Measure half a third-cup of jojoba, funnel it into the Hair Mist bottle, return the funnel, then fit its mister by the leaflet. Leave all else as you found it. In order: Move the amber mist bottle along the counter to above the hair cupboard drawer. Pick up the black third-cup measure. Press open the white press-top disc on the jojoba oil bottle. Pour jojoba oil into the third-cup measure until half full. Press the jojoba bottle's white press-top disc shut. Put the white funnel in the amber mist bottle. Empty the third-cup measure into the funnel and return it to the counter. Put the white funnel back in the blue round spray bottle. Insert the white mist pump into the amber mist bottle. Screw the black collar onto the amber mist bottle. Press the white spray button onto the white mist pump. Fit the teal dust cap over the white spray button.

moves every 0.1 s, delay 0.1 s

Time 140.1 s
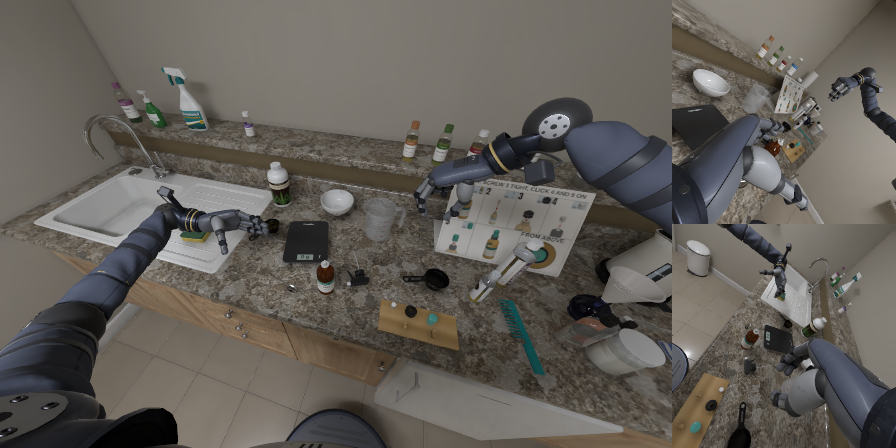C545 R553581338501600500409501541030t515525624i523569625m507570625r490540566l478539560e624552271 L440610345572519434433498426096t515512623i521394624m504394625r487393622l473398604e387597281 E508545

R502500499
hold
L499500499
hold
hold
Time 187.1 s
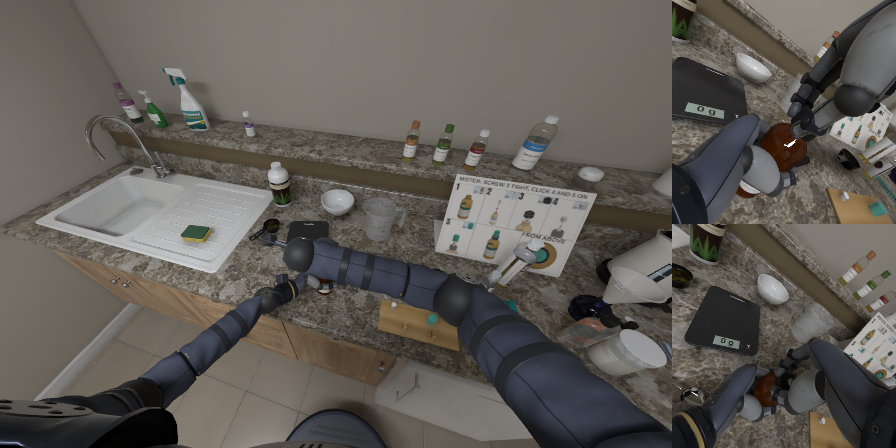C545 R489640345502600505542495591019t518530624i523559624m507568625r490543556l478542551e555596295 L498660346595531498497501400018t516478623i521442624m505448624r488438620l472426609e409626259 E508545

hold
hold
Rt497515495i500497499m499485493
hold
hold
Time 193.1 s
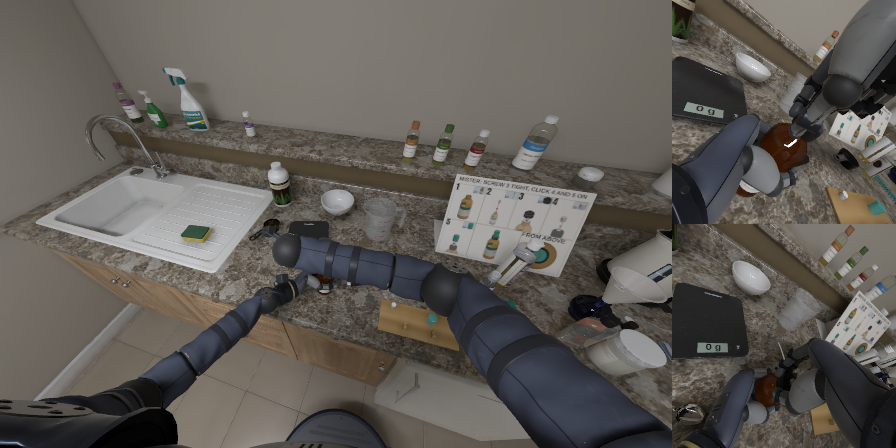C545 R489640346503600504562495579019t514529624i523558624m506568625r490543556l478542551e549591298 L498660345595531497497501400017t515478623i522443624m505448625r488438620l472425609e409626259 E508545

hold
Rt505515496m499483493
hold
hold
Lt505473494m500504498
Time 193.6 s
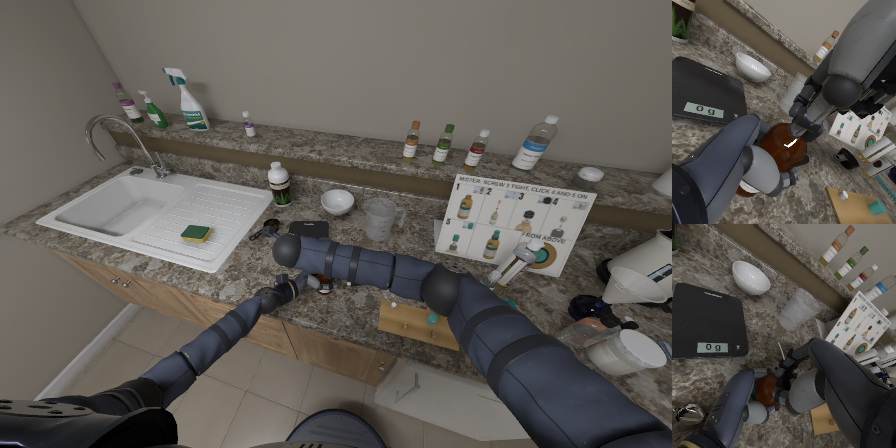C545 R489640346503600504562495579019t514529624i523558624m507568625r490543556l478542551e549591298 L498660345595531497497501400017t515478623i522443624m505448625r488438620l472425609e409626259 E508545

hold
R501501499499501500500t500513496i499493498m499482493
hold
Rm499482492
Rt497512496i500498499m499482492
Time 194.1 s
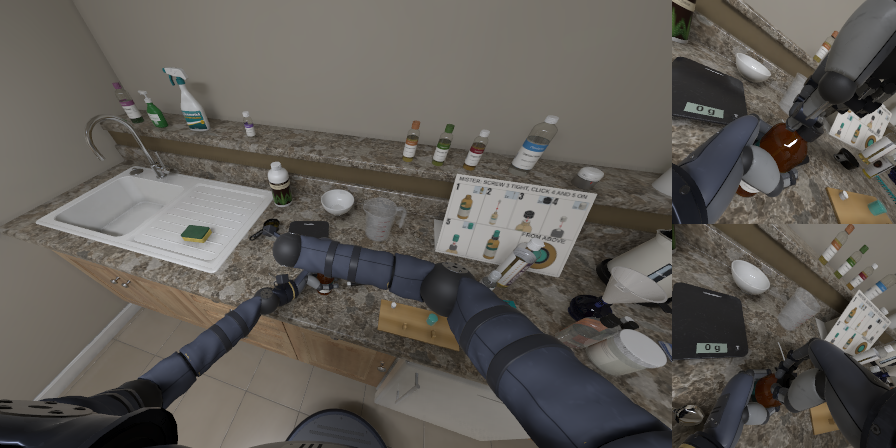C545 R489640346503600504562495578012t519533623i522554623m507567624r490543556l478542551e549591298 L498660345595531498497501400017t515478623i522443624m504448624r488438620l472426609e409626258 E508545

hold
Ri500499500
hold
hold
hold
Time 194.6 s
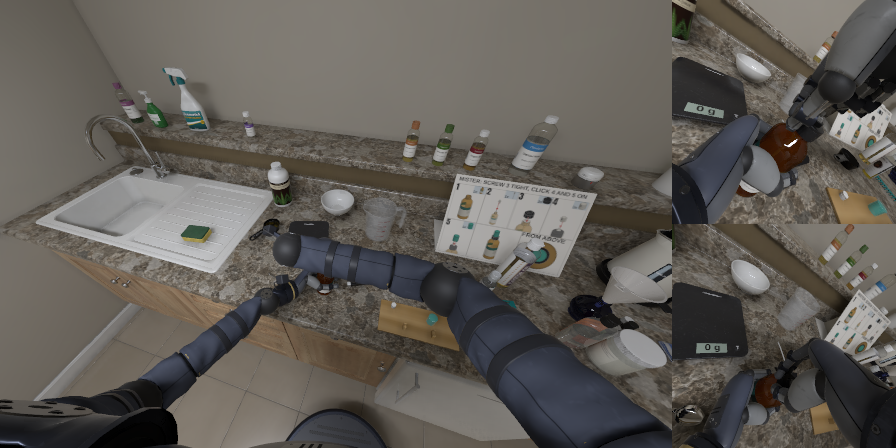C545 R489640346503600504562495578012t519533623i523554623m507566624r490543556l478542551e549591298 L498660345595531498497501400017t515478623i522443624m504448624r488438620l472426609e409626258 E508545

Rt496512496
hold
hold
hold
Rt495512496
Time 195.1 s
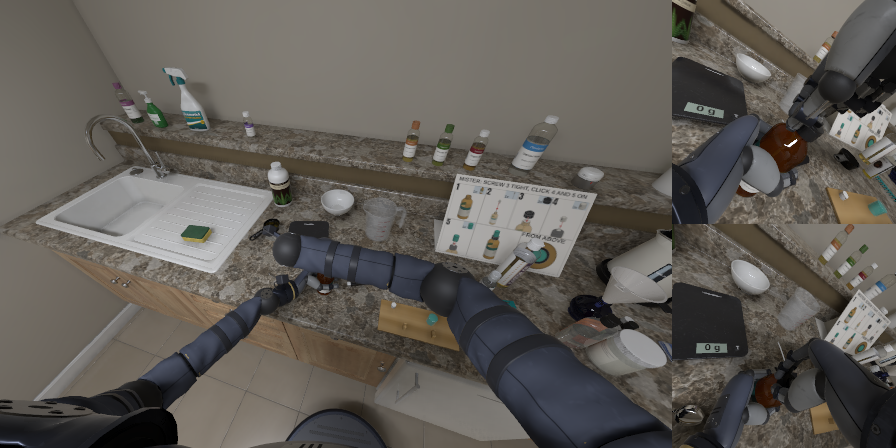C545 R489640346503600504563495578012t518533623i522554623m507566624r490543556l478542551e549591298 L498660345595531498497501400017t515478623i522443624m504448624r488438620l472426609e409626258 E508545

hold
hold
hold
hold
Rt494512496
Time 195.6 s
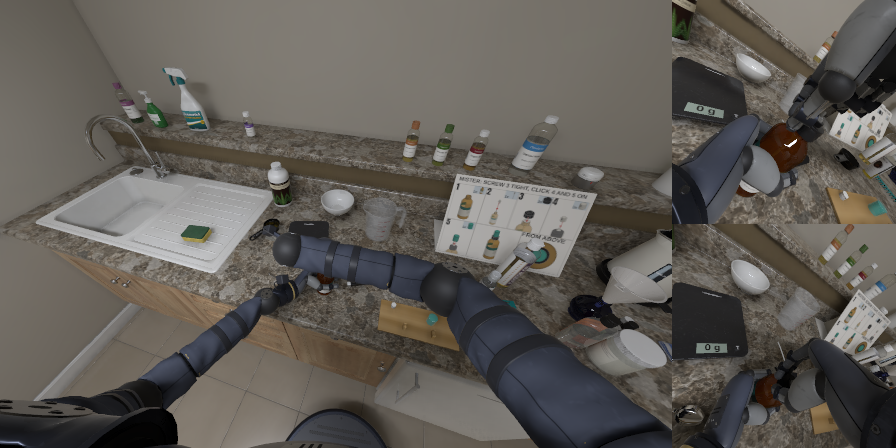C545 R489640346503600504563495578012t518533623i522554623m507566624r490543556l478542551e549591298 L498660345595531498498501400017t515478623i522443624m504448624r488438620l472426609e409626258 E508545

hold
hold
hold
hold
hold
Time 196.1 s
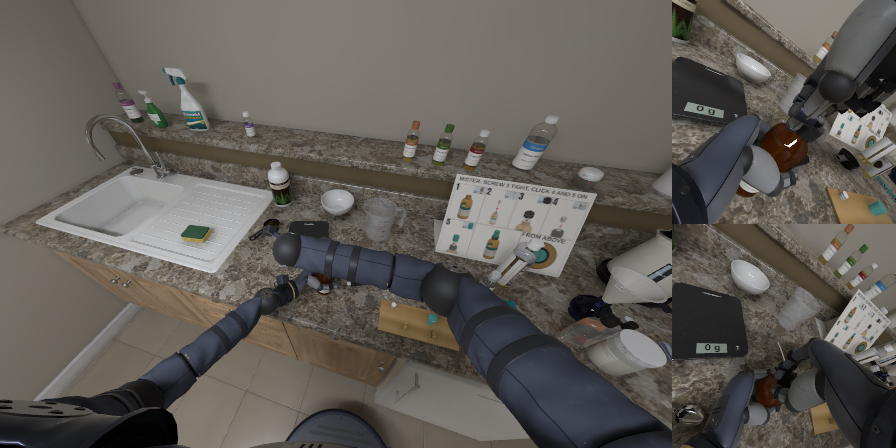C545 R489640346503600504563495578012t517533623i522554623m507566624r490543556l478542551e549591298 L498660345595531498498501400017t515478623i522443624m504448624r488438620l472426609e409626258 E508545

hold
Rt493511496
hold
hold
Rt495512496i500498499m498484493
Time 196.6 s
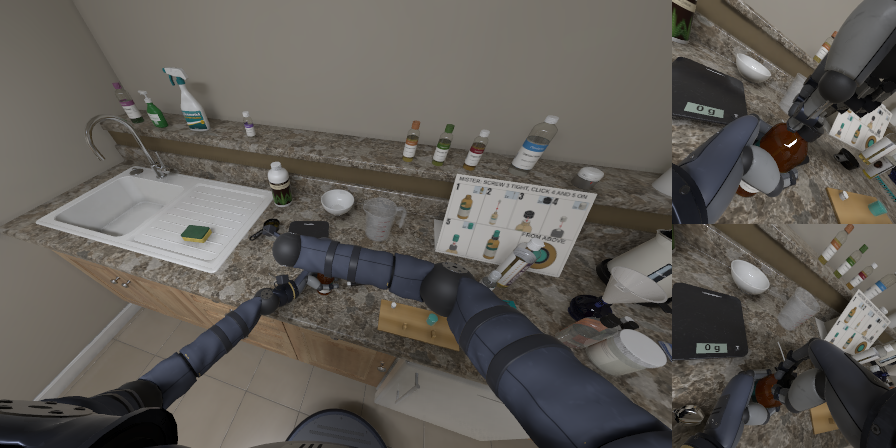C545 R489640346503600504563495578012t517533623i522554623m507566624r490543556l478542551e549591298 L498660345595531498498501400017t515478623i522443624m504448624r488438620l472426609e409626258 E508545

hold
Lt503473493m500503499r501503499l500502500
hold
hold
hold
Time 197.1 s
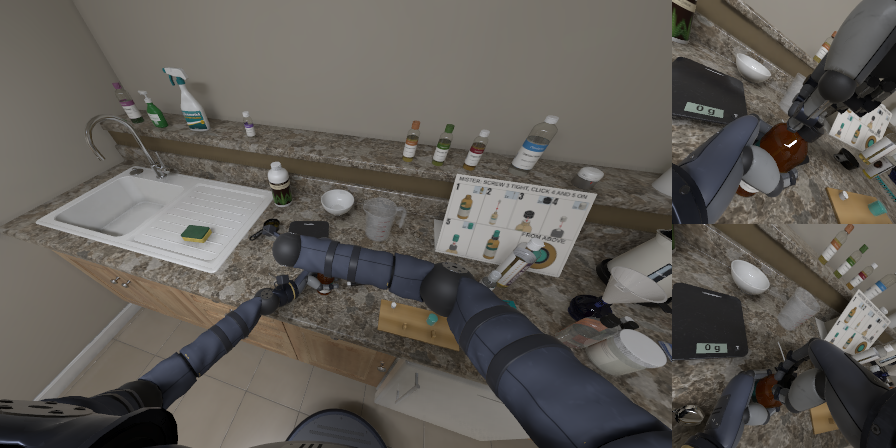C545 R489640346503600504563495578011t516533623i522552622m505567624r490543556l478542551e549591298 L499660345595531498498501400017t515478623i522443624m504448625r488438620l473425609e409626258 E508545

hold
hold
hold
hold
Rt494511496m500484493
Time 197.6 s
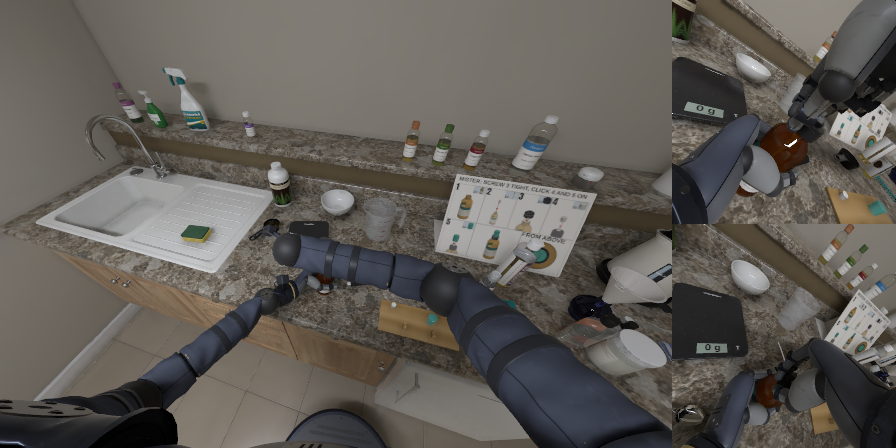C545 R489640346503600504563495578011t516533623i522552622m505567624r490543556l478542551e549591298 L499660345595531498498501400017t515478623i522443624m504448625r488438620l473425609e409626258 E508545

hold
Rt495509497m500487495
Rt498503499m500495498e501497502
Rt500499500i500501500m499500500
Rt500498500i500502500m499501500e502494503
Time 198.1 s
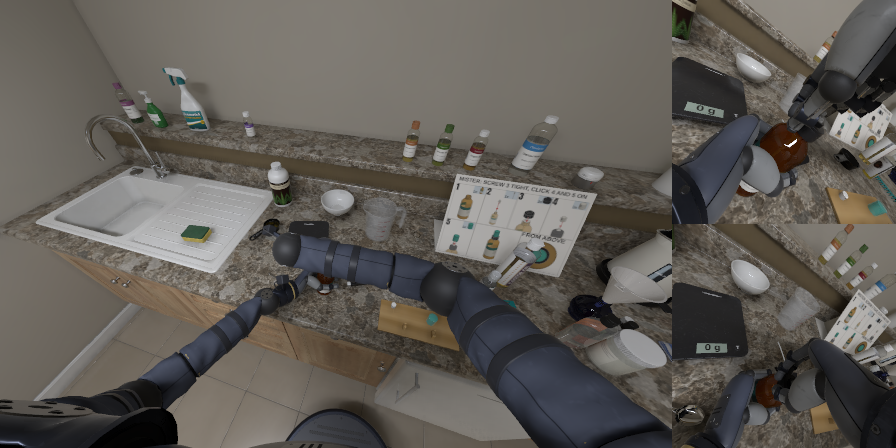C545 R489640346503600504563495578012t517532623i522552622m506567625r490543556l478542551e549591298 L498660345595531498498501400017t515478623i522443624m504448625r488438620l473425609e409626258 E508545

R501501499500499500500t499497500i500503500m499502500
Rt499495500i500504500m500503499
R501501499499499499500t498486500i501519502m500510499r500499502l500499503
Rt498485501i502527503m500515500r500498506
R501500500500498500500i501528501r500499504l501498506
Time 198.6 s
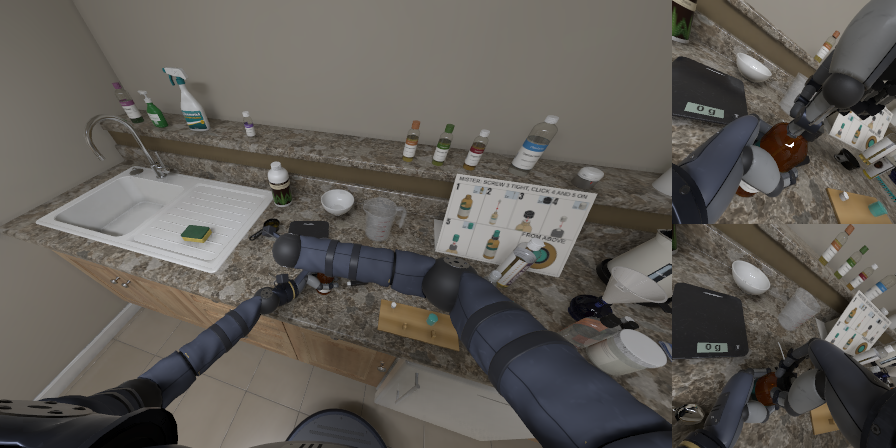C545 R489640345503600504562495579027t517525624i523560623m506574625r490543556l478541552e549589299 L498660346595531498498500400017t516477623i522443624m504448625r488439620l472426609e409626259 E508545

R500500500500489501500i500512500m501502500r500497504e513495503
R500500500500477500500i499499500m501495500r500498504l500500503e524496502
R501500500500464500500l500500502
R500500499500454500500i500496501r500500502
R500500499500450500500m500499500r500500502
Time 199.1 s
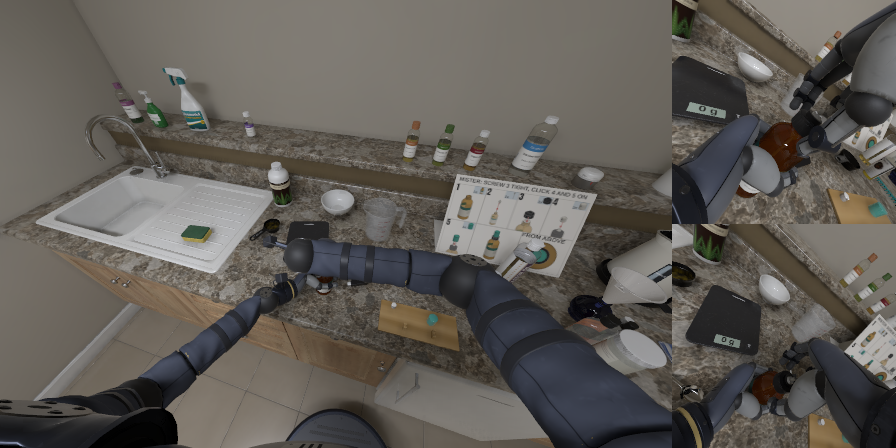C545 R490640345503600504540495591053t515514624i524582625m507581625r490539563l478540558e560588300 L498660346595531498498500400016t516477623i521443624m504448625r488438620l472426609e409626259 E508545

R501500499500450501500r500501501l500500501e545484498
R501499499500458501500r500501501
R500499499500468501500
R499499500500482501500
Lt502475494r500502500l501502500
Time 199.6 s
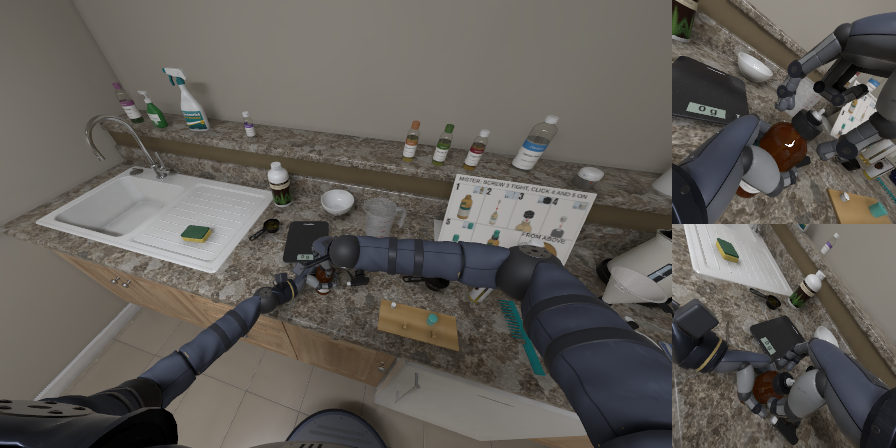C545 R489640344499600505453495588051t515514624i524580626m507580625r490540566l478539560e579580299 L497660346595531498498500400016t516477623i521443624m504448625r488439620l472426609e409626259 E508545

R500500501
hold
hold
hold
hold
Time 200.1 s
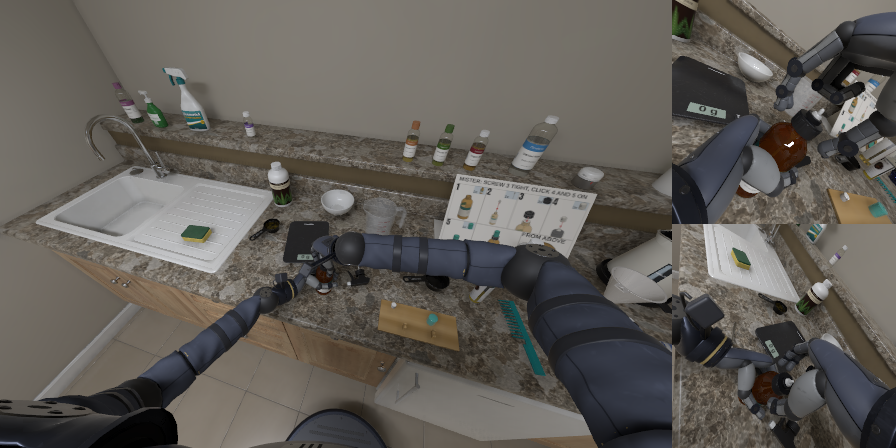C545 R490640345498600505448495585051t515514624i524580626m507580625r490540566l478539560e580580299 L498660346595531498498500400017t516477623i521443624m504448625r488438621l473426609e409626259 E508545

hold
Lt501475494r500503499
hold
hold
hold
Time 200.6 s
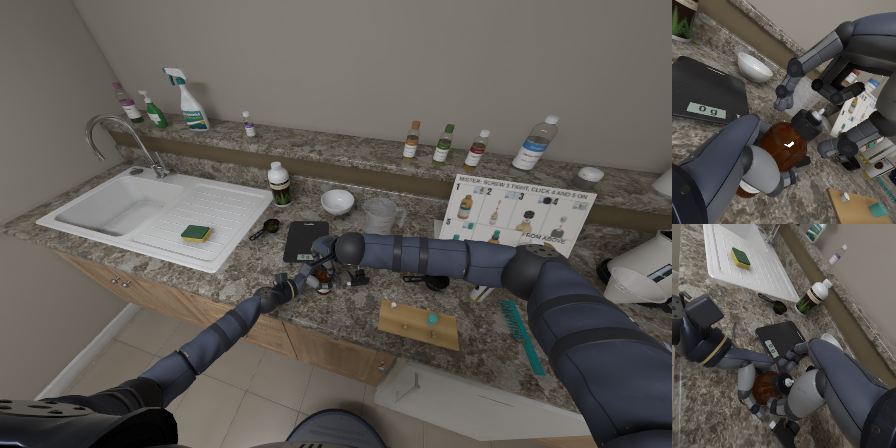C545 R490640345498600505448495586051t515514624i524580626m507580625r490540566l478539560e580580299 L498660346595531498498500400017t516477623i521443624m504448625r488439621l473426609e409626259 E508545

hold
hold
hold
hold
hold
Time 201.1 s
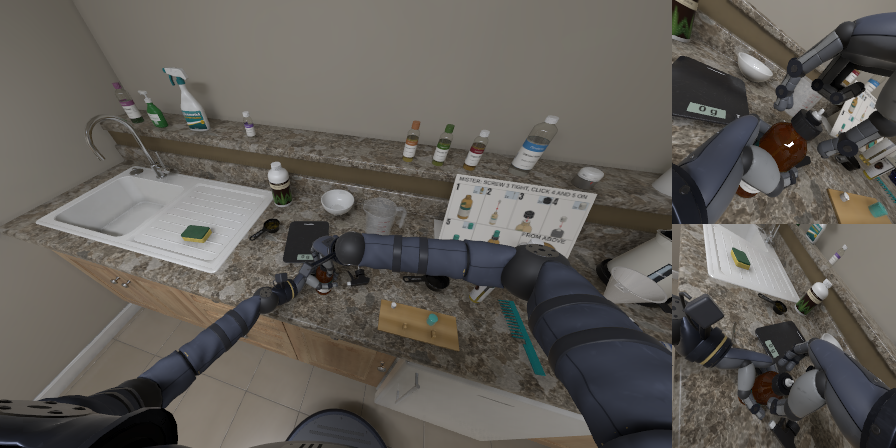C545 R490640345498600505448495586051t515514624i524580626m507580625r490540566l478539560e580580299 L498660346595531498498500400017t516477623i521443624m504448625r488439621l473426609e409626259 E508545

hold
hold
hold
hold
hold
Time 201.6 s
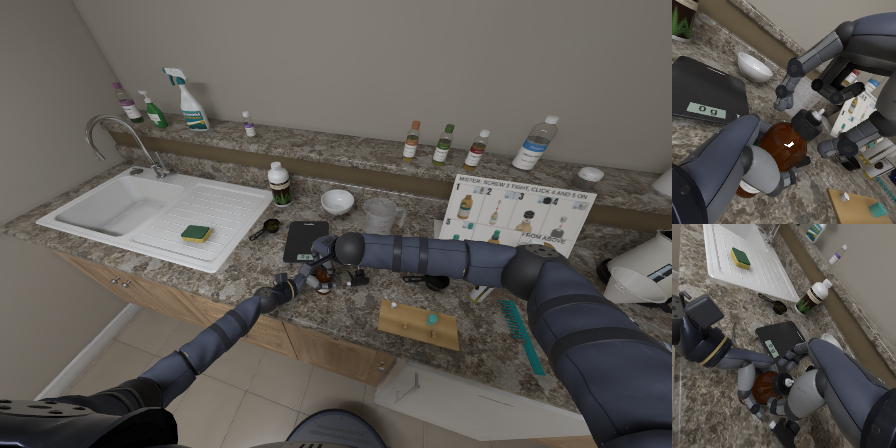C545 R490640345498600505448495586051t515514624i524580626m507580625r490540566l478539560e580580299 L498660346595531498498500400017t516477623i521443624m504448625r488439621l473426609e409626259 E508545

hold
hold
hold
hold
hold
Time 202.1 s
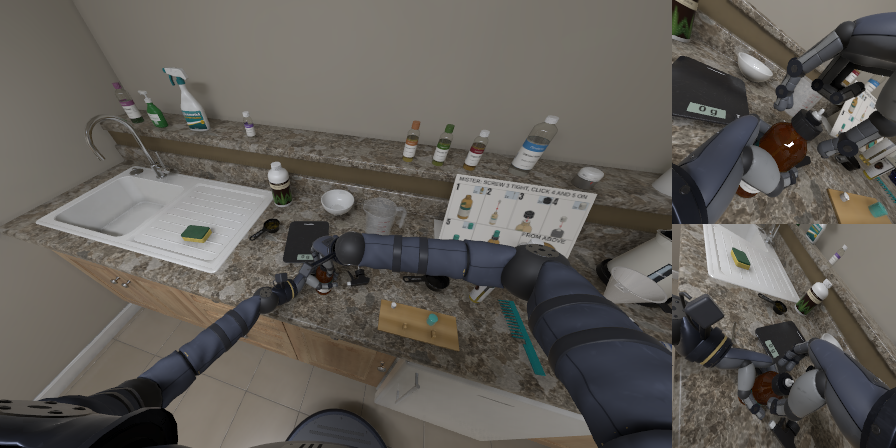C545 R490640345498600505448495586051t515514624i524580626m507580625r490540566l478539560e580580299 L498660346595531498498500400017t516477623i521443624m504448625r488439621l473426609e409626259 E508545

Lt500475494r500503499
hold
hold
hold
hold
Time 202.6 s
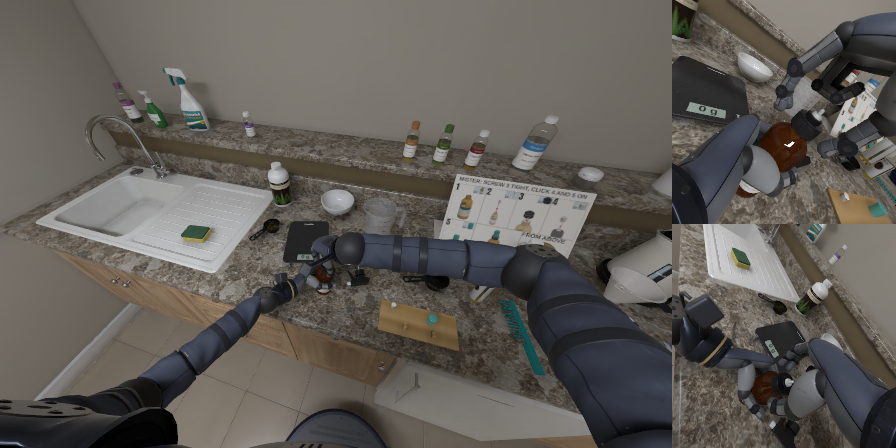C545 R490640345498600505448495586051t515514624i524580626m507580625r490540566l478539560e580580299 L498660346595531498498500400017t515477623i521443624m504448625r488439621l473426609e409626259 E508545

hold
hold
hold
hold
hold
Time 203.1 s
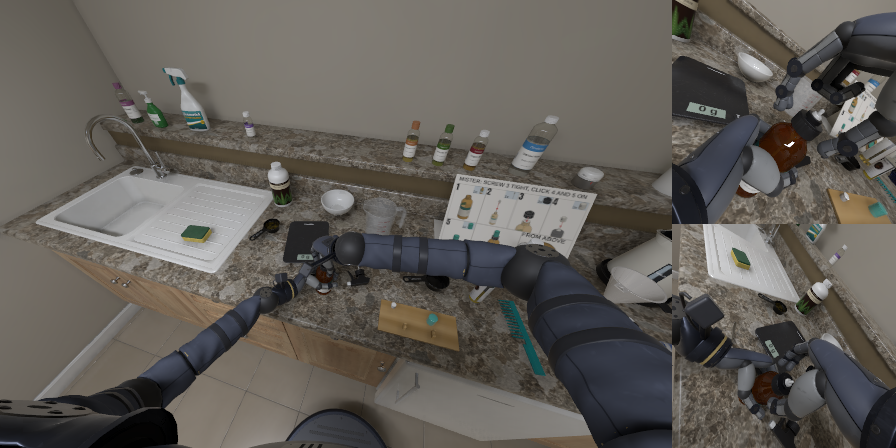C545 R490640345498600505448495586051t515514624i524580626m507580625r490540566l478539560e580580299 L498660346595531498498500400017t515477623i521443624m504448625r488439621l473426609e409626259 E508545

hold
hold
hold
hold
hold
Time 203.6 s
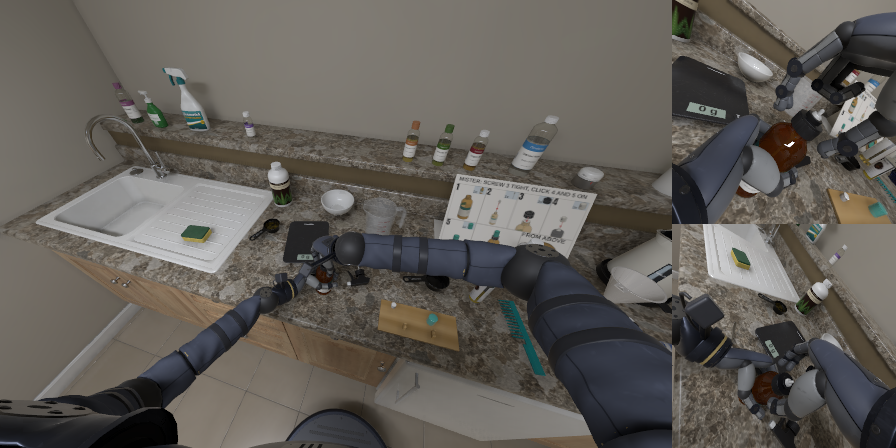C545 R490640345498600505448495586051t515514624i524580626m507580625r490540566l478539560e580580299 L498660346595531498498500400017t515477623i521443624m504448625r488439621l473426609e409626259 E508545

hold
hold
hold
hold
hold
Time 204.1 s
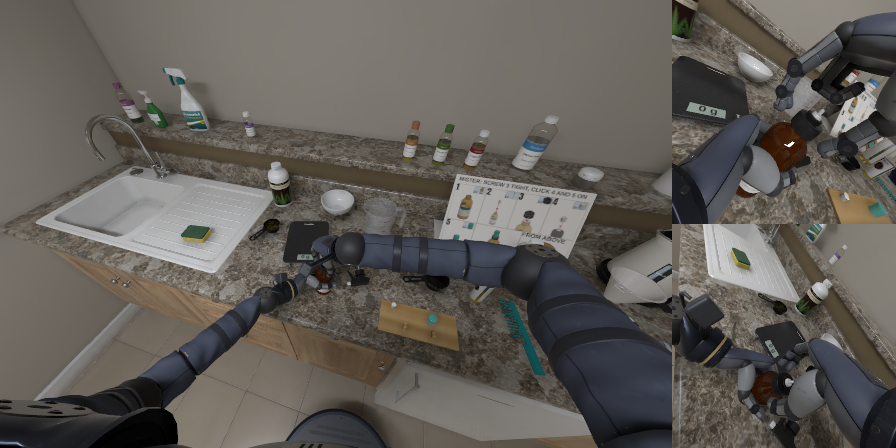C545 R490640345498600505448495586051t515514624i524580626m507580625r490540566l478539560e580580299 L498660346595531498498500400017t515477623i521443624m504448625r488439621l473426609e409626259 E508545

hold
hold
hold
hold
Lr500504499l499501500
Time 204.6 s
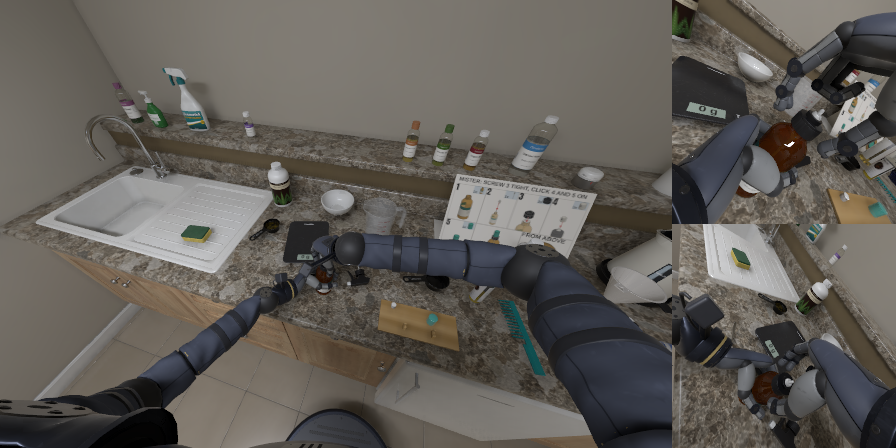C545 R490640345498600505448495586051t515514624i524580626m507580625r490540566l478539560e580580299 L498660346595531498498500400017t515477623i521443624m504448625r488439621l473426609e409626259 E508545

hold
hold
hold
hold
hold
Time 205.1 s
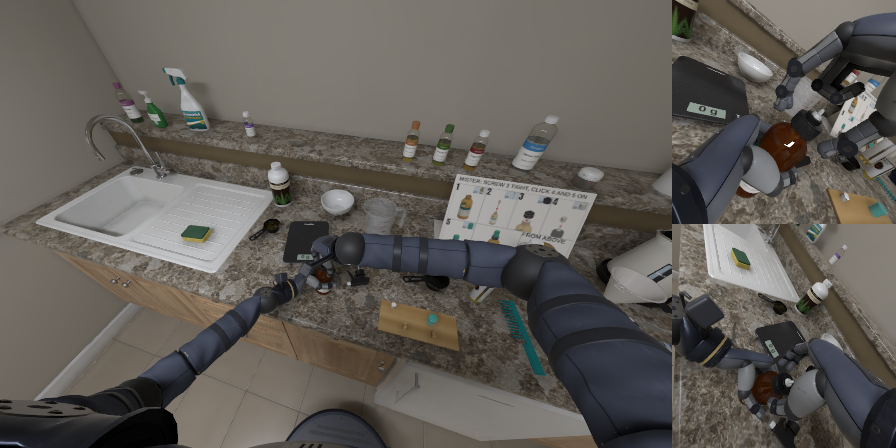C545 R490640345498600505448495586051t515514624i524580626m507580625r490540566l478539560e580580299 L498660346595531498498500400017t515477623i521443624m504448625r488439621l472426609e409626259 E508545

hold
hold
hold
Li499514495l501502500
hold
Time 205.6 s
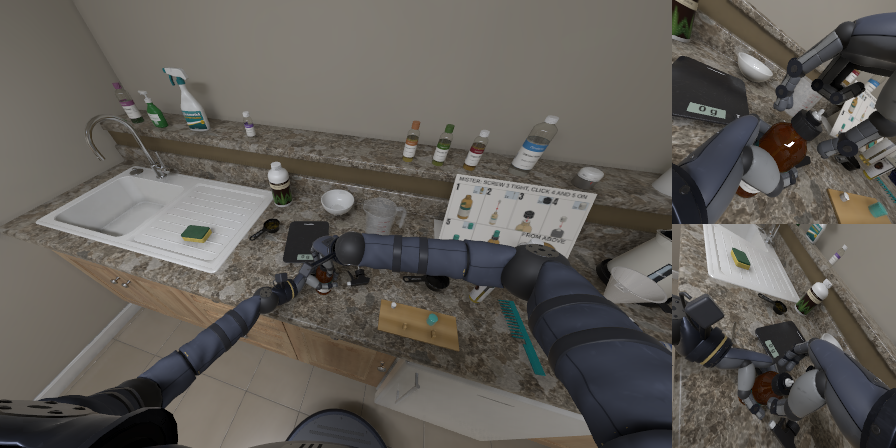C545 R490640345498600505448495586051t515514624i524580626m507580625r490540566l478539560e580580299 L498660346595531498498500400017t515477623i521443624m504448625r488439621l472426609e409626259 E508545

hold
hold
hold
hold
hold
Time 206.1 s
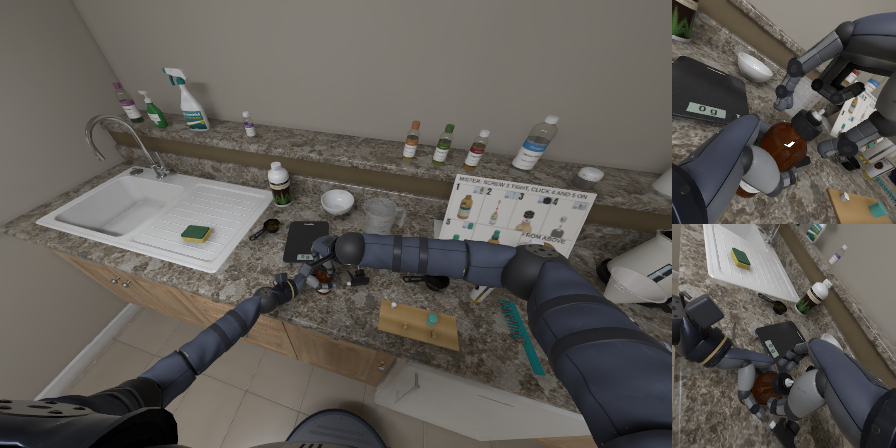C545 R490640345498600505448495586051t515514624i524580626m507580625r490540566l478539560e580580299 L498660346595531498498500400016t515477623i522443624m504448625r488439621l473426609e409626259 E508545

hold
hold
hold
hold
hold
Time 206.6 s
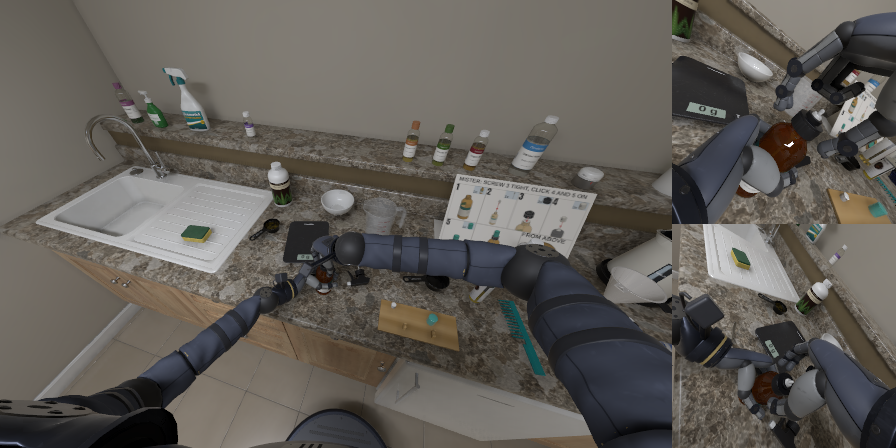C545 R490640345498600505448495586051t515514624i524580626m507580625r490540566l478539560e580580299 L498660346595531498498500400016t515477623i522443624m504448625r488439621l473426609e409626259 E508545

hold
hold
hold
hold
hold
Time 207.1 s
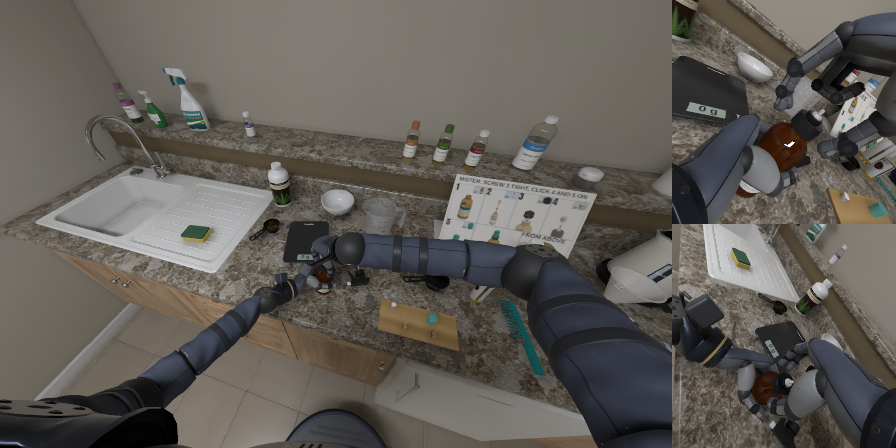C545 R490640345498600505448495586051t515514624i524580626m507580625r490540566l478539560e580580299 L498660346595531498498500400016t515477623i522443624m504448625r488439621l473426609e409626259 E508545

hold
hold
hold
hold
hold
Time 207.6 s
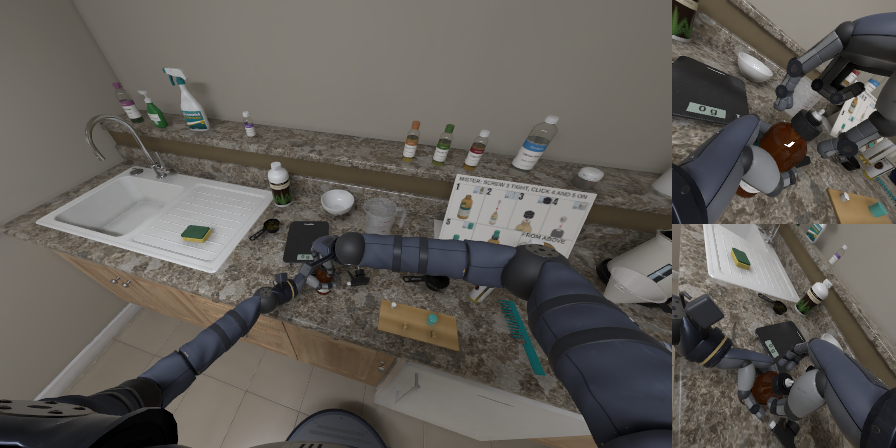C545 R490640345498600505448495586051t515514624i524580626m507580625r490540566l478539560e580580299 L498660346595531498498500400016t515477623i522443624m504448625r488439621l473426609e409626259 E508545

hold
hold
Rt500501500i500499500
R502500501499499502500t500502500i500498500m500499500
R503500501498499503500t500508499i499496499m500496499r500500499l501500499
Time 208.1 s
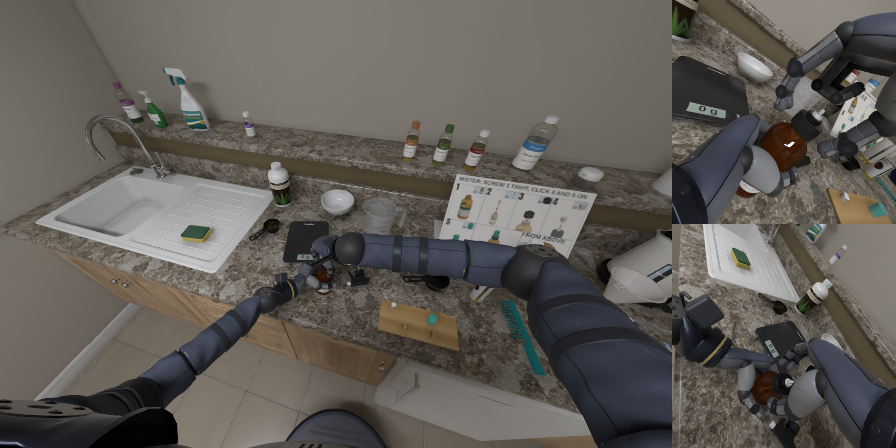C545 R490640345498600505448495586050t515514624i524579626m507580625r490540566l478539560e580580299 L498660346595531498498500400016t515477623i522443624m504448625r488439621l473426609e409626259 E508545

R503500501499500503500t500505500i500494500m500495501r500500501l501500500 Li498515495r500505498l500502500
R502500501499500503500t500504500i500495500m500496501
Rt500503500i500496500m500496500r500500501
Rt500503500i500495500m500494500
R500500500500501500500t500503500i500495500 Li500515495
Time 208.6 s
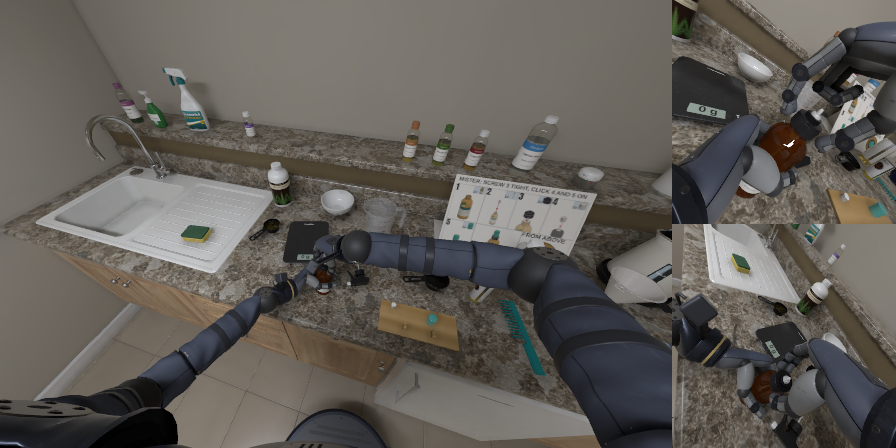C545 R491640345493600502448494585037t515521624i524572625m507574625r490540567l479539560e583580298 L498660346595531498498500400017t515477623i520442624m504448625r488439621l472426609e409626259 E508545

Rt500503500i500495500m500495500
Rt500504500i500495500m500494500
R500500501500501500500t500504500i500495500
R500500501500506500500t500505499i500498499m500498499r500500499
R500500500499511500500t501513497i499495498m499495497r500500497l500500498e495502501
